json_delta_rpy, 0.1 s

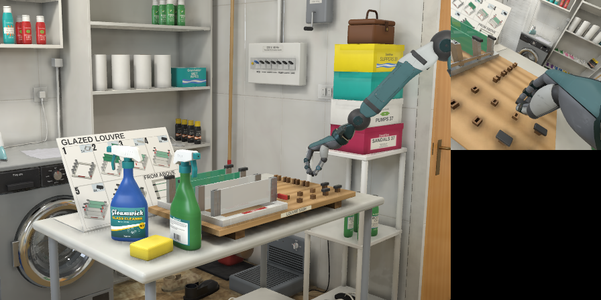R 345 -503 123, 35 -3 -94, 6 -100 5, 9, tips 16 35 124, 21 60 125, 4 59 125. Base. Camera 1903 647 520, -69 -70 -17, -71 70 1

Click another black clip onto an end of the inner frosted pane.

{"arm": {"position": {"x": 5.6, "y": -10.1, "z": 13.0}, "grip": 0.00}}
